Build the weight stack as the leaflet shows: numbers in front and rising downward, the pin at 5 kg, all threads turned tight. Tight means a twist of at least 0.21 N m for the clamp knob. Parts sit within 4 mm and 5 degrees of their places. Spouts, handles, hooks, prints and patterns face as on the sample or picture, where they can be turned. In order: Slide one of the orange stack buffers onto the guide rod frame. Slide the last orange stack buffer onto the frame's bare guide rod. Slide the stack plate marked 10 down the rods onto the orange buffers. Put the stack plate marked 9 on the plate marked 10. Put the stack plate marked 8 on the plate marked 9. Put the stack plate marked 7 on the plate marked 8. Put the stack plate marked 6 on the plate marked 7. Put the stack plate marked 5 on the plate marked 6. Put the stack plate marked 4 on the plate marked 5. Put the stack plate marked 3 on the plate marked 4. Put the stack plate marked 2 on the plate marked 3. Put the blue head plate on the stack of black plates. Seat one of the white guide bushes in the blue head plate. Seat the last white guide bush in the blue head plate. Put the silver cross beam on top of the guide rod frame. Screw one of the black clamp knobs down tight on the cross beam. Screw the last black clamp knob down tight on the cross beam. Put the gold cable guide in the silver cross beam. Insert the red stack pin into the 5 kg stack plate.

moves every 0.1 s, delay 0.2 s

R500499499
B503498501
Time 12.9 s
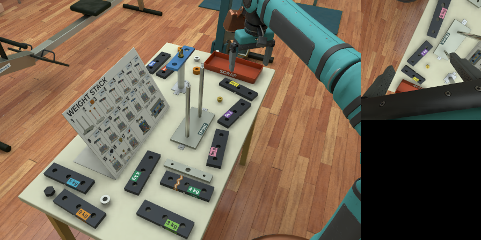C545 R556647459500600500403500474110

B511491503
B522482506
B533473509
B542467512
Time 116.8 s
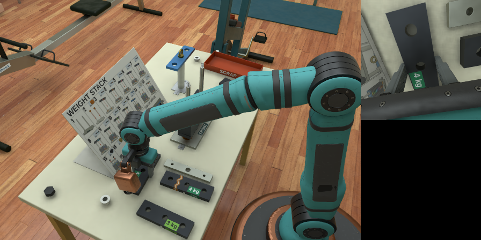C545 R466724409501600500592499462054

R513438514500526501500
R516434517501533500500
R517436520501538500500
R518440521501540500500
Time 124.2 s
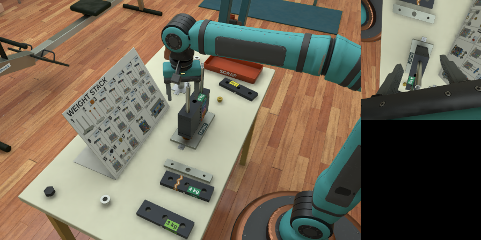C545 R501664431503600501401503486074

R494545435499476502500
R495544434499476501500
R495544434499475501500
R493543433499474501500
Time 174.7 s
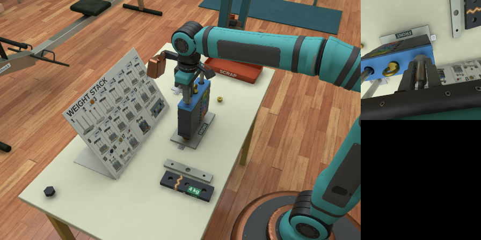C545 R506675452500600500457500410021

R501521499
hold
hold
hold
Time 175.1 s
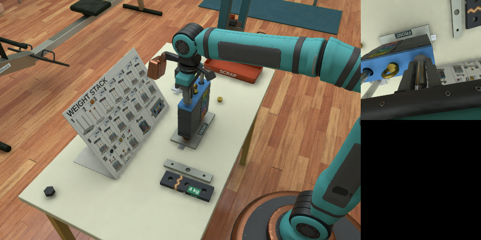C545 R506676451499600501457500410021

hold
R501505499
R500491499499500499516
R500469499
R501444500500500500530
R502427503500501500500
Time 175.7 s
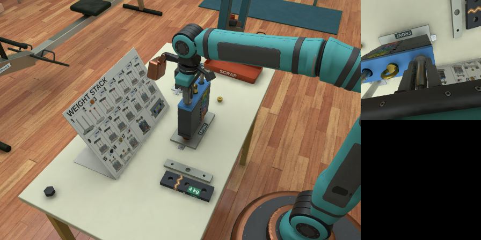C545 R506676452500600500457500410034

R501426508500502500500
R499437518500504500500
R498452529500505500500
R498472543500507501500
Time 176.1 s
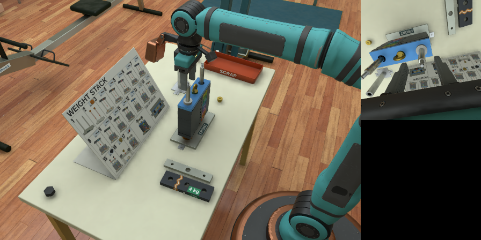C545 R506656453500600500456500410053

R498490555500508501500
R499509564500508501500
R500522570500507501500
R503533571500504502500
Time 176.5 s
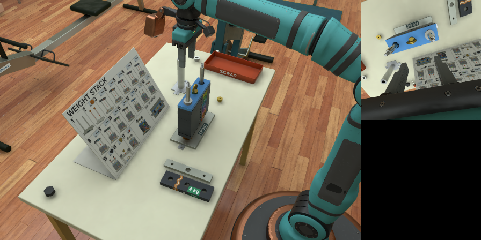C545 R505644468499600500448499414053

R505539571
R508542569500499502500
R509543568500497501500
R511542568501495501500
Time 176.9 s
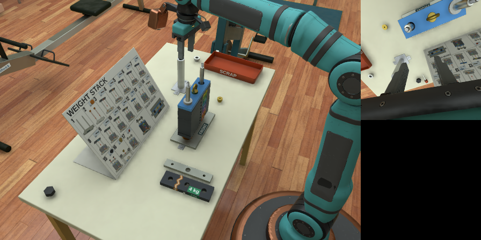C545 R505654489497600499444497417053

R513540569501493501500
R515536570501492500500
R517533572501492500500
R517529574501492500500
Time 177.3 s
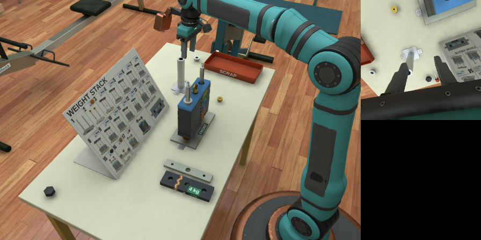C545 R507668513496600499448497414053

R518525575501493500500
R518522576501495499500
R517521577501497499500
R516523576501499498500
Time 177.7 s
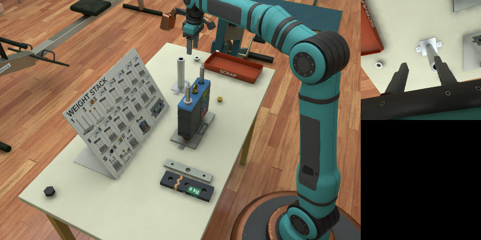C545 R513679538496600498457497410053

R514526575501501498500
R512534571501504498500
R510543565501506498500
R508552552501507498500
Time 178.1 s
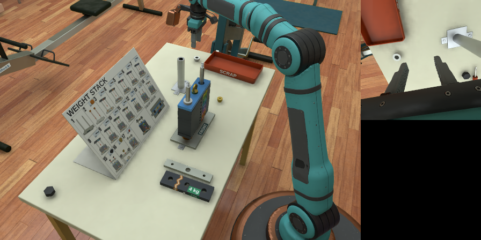C545 R518687564498600499459498409053

R506556537501506498500
R503549521501504499500
R502538510
R501522503501501500500
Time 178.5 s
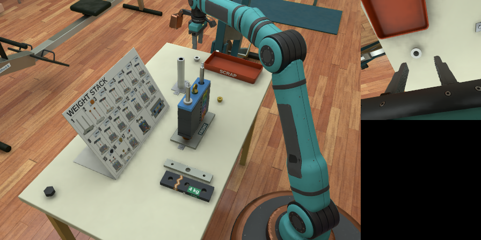C545 R520704584500600499452499412053

hold
hold
R500499499
hold
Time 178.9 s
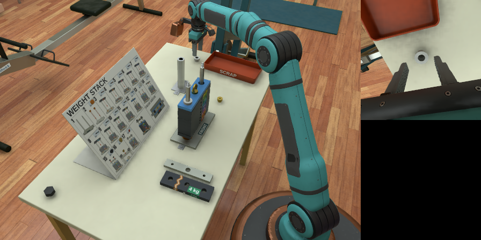C545 R521715587500600500450500413053

hold
hold
R500507499
R500516499500500501500
R500523499
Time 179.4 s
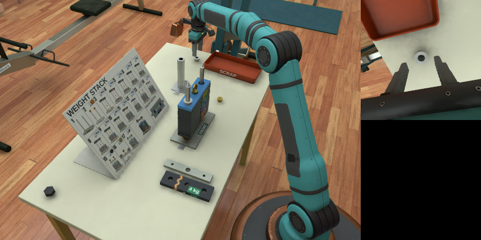C545 R521715587500600500450500413053

R500523500
R500515499
hold
hold
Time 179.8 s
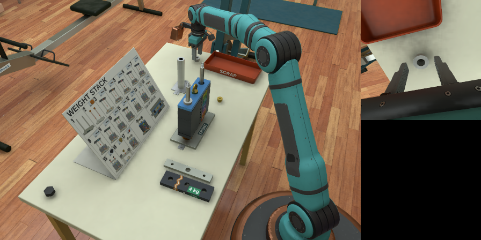C545 R521721587500600500450500413053

R501499499501500500460
R501499500500500500460
R501499500500500500460
R501498500500500500490
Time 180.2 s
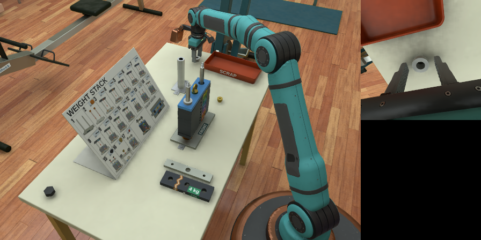C545 R520724587500600500450500413035

R501498499500500500490
R500498499500500500490
hold
hold
hold
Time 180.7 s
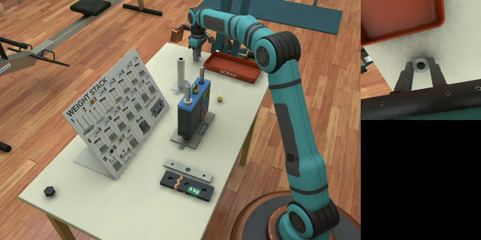C545 R520723587500600500450500413031

hold
R501488499
R501476497
R500459488
R500448477
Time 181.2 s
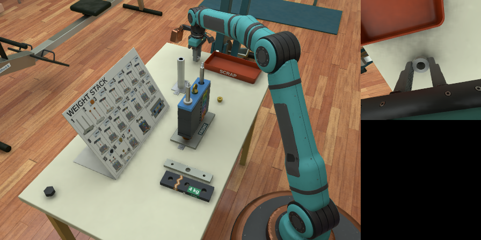C545 R520723587500600500450500413031

R499441462500501500500
R499439451
R498442443
R497444438
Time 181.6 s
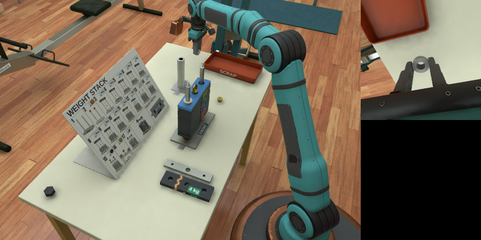C545 R520705578500600500450500413031

R498448435499499500500
R499449434
R500449433
R500449434499499500500
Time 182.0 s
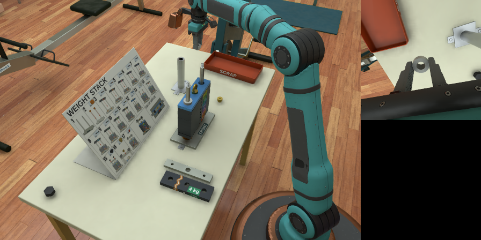C545 R519689560500600500450500414031

R500448434
R501447436499498500500
R502447436
R503447435500498501500
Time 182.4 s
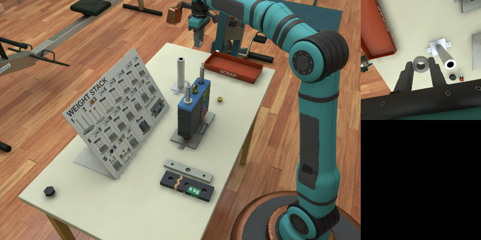C545 R519672538500600500451500413031

R502450433500498501500
R502453431500497500500
R501462428500497500500
R501473426
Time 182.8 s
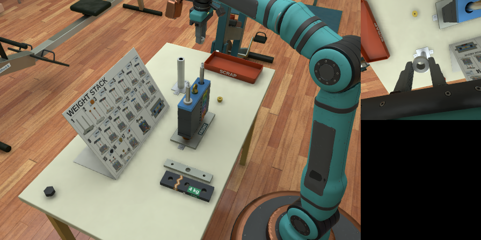C545 R520652513499600500453500412031

R500489430500498500500
R500504438
R499516456
R500521472
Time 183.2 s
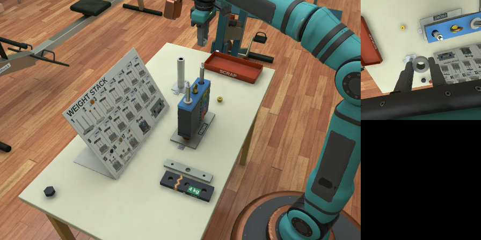C545 R520644491500600501455500410031

R500516487
hold
hold
hold
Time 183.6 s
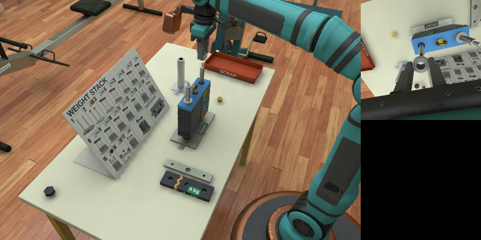C545 R519651479500600500456500410031

R502505499500499501500
R502511499
R502517499
R501517500
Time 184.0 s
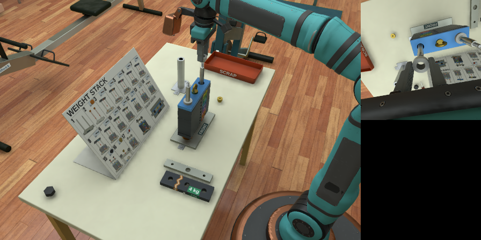C545 R519652479499600500457500410031

R501515500
R501514500
R501517499
R501523499
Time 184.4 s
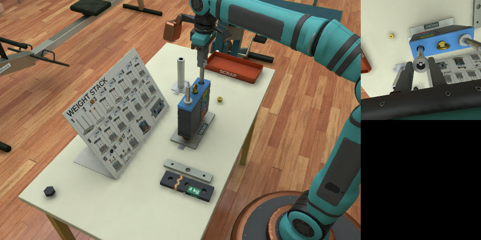C545 R519658479499600500457500410031

R501530499
R501534499
R500532500
R500527500
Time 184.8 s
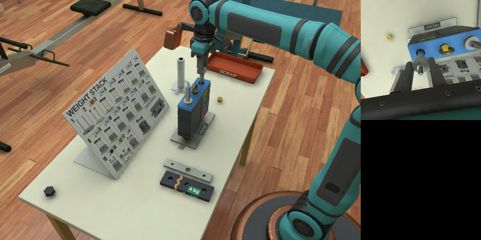C545 R519666479499600500457500410031

R501520500
R501514499
R501508499
hold
